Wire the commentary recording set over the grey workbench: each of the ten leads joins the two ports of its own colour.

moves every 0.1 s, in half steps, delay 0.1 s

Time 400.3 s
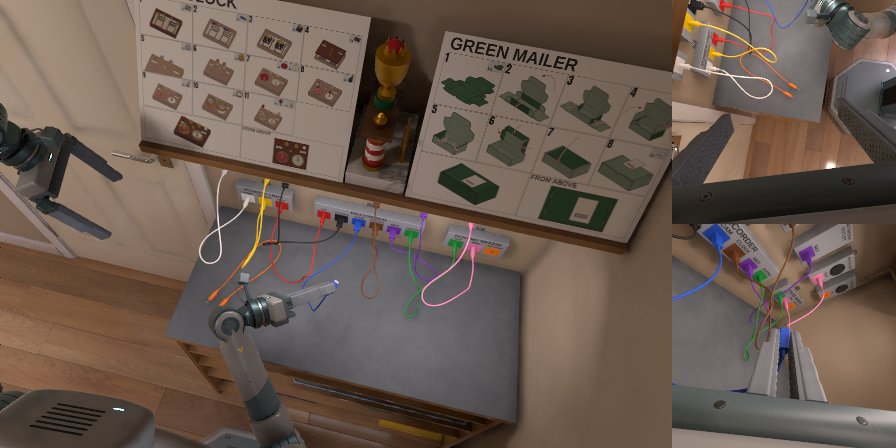C559 R513765372588516544535415460012e491797281 L401702380543590503507500400128e304670338

R471458601472478469500e521470579
R480464605472478469500e521470572
R488470608473478468500
R499478610473480468500
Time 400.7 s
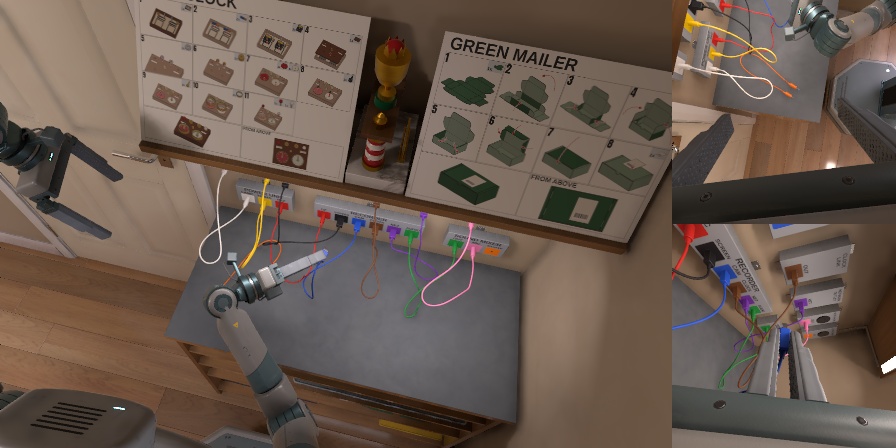C559 R507758390585507553521404479012e494792295 L401702380543590503507500400128e304670338

R506482613473480468500
R512488607476482474500
R515492599480484479500
R517496586489490488500e524466550
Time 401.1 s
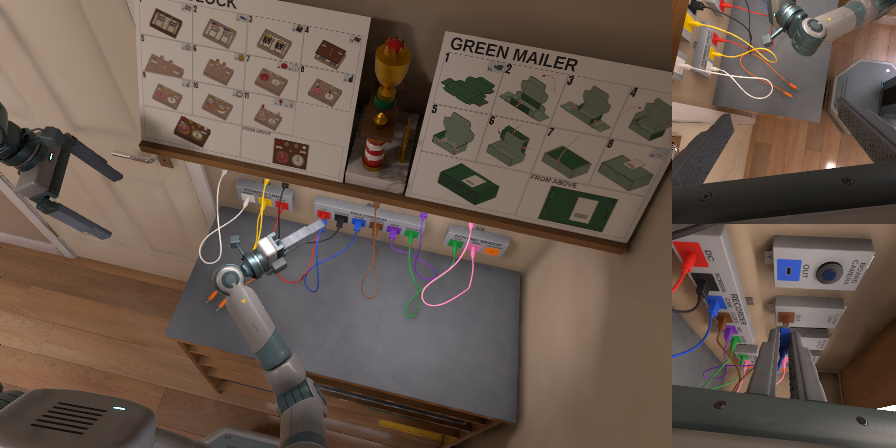C559 R508755412579501561503400497012e499787305 L401702380543590503507500400128e304670338

R518498574494494494500
R514498555498496499500
R512498537
R506498516
